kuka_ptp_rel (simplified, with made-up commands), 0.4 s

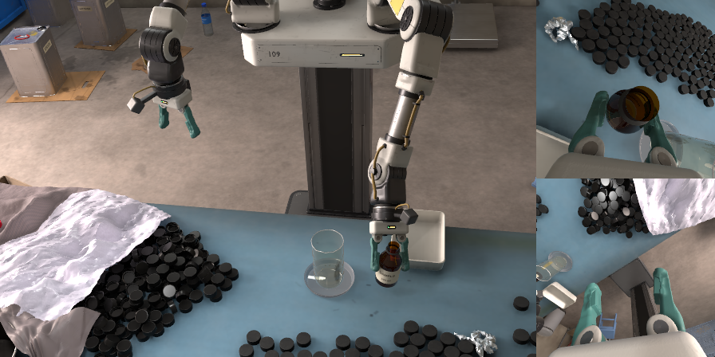R joints 2 33 -9 93 6 54 7, 509 -248 1037, 0 0 -100, -34 -94 0, 72. L joints 19 80 22 79 -157 26 148, 629 214 795, 71 10 -70, 25 -96 12, 46. Torso joints 727. Camera 1484 241 1730, -74 -23 -63, -22 97 -10

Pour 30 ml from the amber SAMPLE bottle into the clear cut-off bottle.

R: PTP_REL {A1 -0.01, A2 0.17, A3 0.01, A4 -0.29, A5 0.02, A6 0.16, A7 0.02}
L: PTP_REL {A1 23.58, A2 -2.58, A3 22.67, A4 15.88, A5 -1.87, A6 -11.64, A7 -16.87}
L: GRIP(36.0)
